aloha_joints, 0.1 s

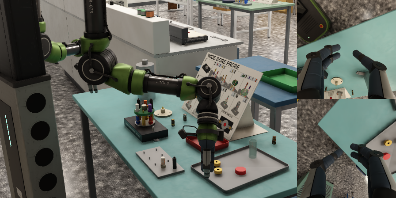R joints 50 -10 94 -40 -84 -87, 226 -509 880, 0 1 -100, 74 67 0, 18, tips 0 -18 145, 12 18 147, -12 17 146. L joints 25 -15 99 -21 -48 -146, 371 385 889, 0 0 -100, 64 77 0, 30, tips 0 24 145, 12 -23 146, -12 -22 146. Torso joints 816. Base. Camera -554 -1274 1511, 56 75 -34, 79 -61 -5
[0.443, -0.268, 1.723, -0.368, -0.841, -2.545, 0.24, 0.000, 0.024, 0.145, 0.012, -0.023, 0.146, -0.012, -0.022, 0.146, 0.865, -0.176, 1.634, -0.706, -1.468, -1.519, 0.15, 0.000, -0.018, 0.145, 0.012, 0.018, 0.147, -0.012, 0.017, 0.146, 0.816, 0.000, 0.000, 0.000]

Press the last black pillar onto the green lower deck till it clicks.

[0.455, -0.261, 1.713, -0.356, -0.836, -2.559, 0.24, 0.000, 0.024, 0.145, 0.012, -0.023, 0.146, -0.012, -0.022, 0.146, 0.854, -0.184, 1.646, -0.709, -1.475, -1.512, 0.15, 0.000, -0.018, 0.145, 0.012, 0.018, 0.147, -0.012, 0.018, 0.146, 0.816, 0.011, 0.039, 0.000]
